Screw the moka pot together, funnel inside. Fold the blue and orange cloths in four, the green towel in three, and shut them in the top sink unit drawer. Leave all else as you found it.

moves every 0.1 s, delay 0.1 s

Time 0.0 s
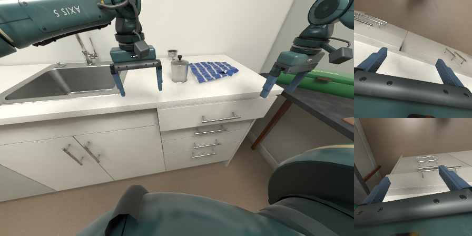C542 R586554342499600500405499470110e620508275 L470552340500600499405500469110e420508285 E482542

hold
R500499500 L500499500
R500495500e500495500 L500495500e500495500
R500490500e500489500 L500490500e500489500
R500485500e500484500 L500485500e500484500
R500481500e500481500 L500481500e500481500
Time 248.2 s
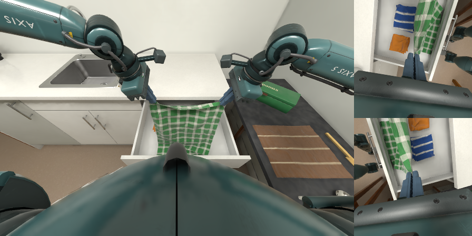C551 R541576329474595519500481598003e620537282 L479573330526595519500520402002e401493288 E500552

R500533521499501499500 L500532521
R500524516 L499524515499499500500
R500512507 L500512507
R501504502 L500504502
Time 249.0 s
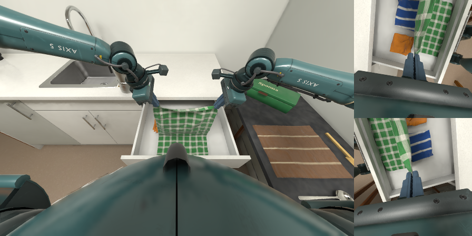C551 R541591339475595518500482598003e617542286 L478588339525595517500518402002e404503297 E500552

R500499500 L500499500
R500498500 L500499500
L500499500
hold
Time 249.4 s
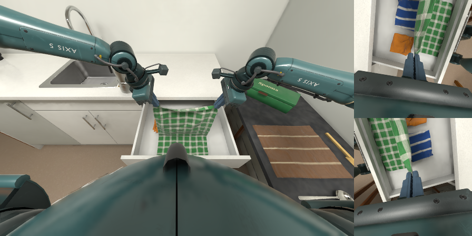C551 R541591339475595518500482598003e617542286 L478588339525595517500518402002e404503297 E500552

hold
hold
hold
hold
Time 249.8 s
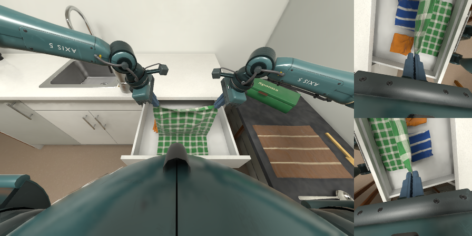C551 R541591339475595518500482598003e617542286 L478588339525595517500518402002e404503297 E500552

hold
hold
hold
hold
hold
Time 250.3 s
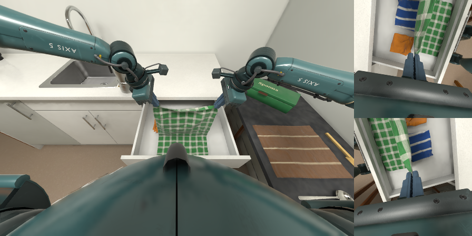C551 R541591339475595518500482598003e617542286 L478588339525595517500518402002e404503297 E500552

hold
R500508493 L500507493501501500500e496505500
R500516485501500500500 L500516484e495511502
R500525477502500500500 L500525476502500500500e492517503
R500531471502500499500 L500530471e492520504
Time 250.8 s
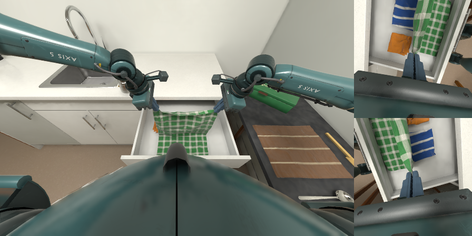C551 R541595334475595519500481598003e618543284 L478592335525595518500519402002e403505297 E500552

R500535467 L500534468501499501500e493525506
R500535466499500499500 L500536467e496529508
R500536466498500499500 L500537467499500502500e502528510
R500536466497500498500 L500537466497500502500e505526510
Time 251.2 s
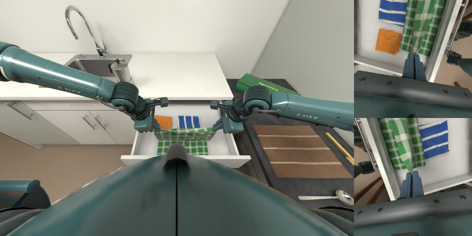C551 R541610320477595519500480598003e621548278 L478607321524595519500520402002e400516300 E500552

R500535468496500498500 L500536468497500502500e500536507
R500535472496501498500 L500536473496500502500
R500533486494501497500 L499534487494499502500
R500529502492500497500 L500531503492499503500
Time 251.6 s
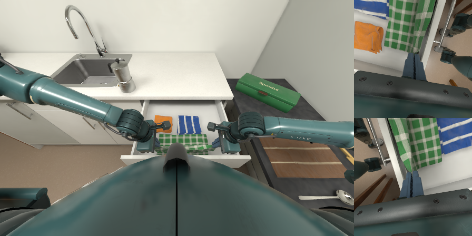C551 R541625308480597515500485599003e622554276 L478622308520597514500514401002e402529303 E500552

R501526520489500497500 L500528520490500503500e509520505
R501523531488500498500 L500525531488500502500e509519505
R500522536487500498500 L499524535486500502500e515518507
R500521535487500498500 L500523535486500502500
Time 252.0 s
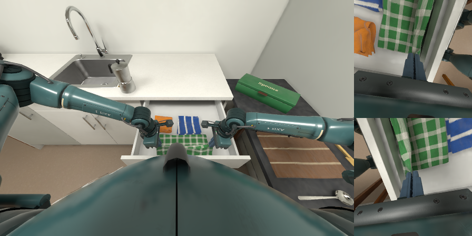C551 R541637317483599498500502600002e615558283 L478635317517599499500498400002e406538306 E500552

R500520532487500499500 L501522532487500501500
R500520527487500499500 L500522527488500501500
R500521524487500499500 L500522524487500500500
R501520523487500499500 L500521523487500500500
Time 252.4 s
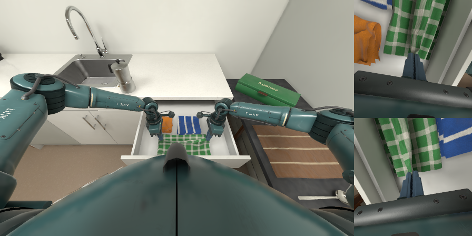C551 R541645329485596478500522598002e603563293 L478645330515597479500478402002e415548309 E500552

R501519522488501500500 L500520523488500500500
R501518520489501500500 L500519522489500500500
R501515516491500499500 L499516518491500500500
R501511513493500499500 L499512513493500500500
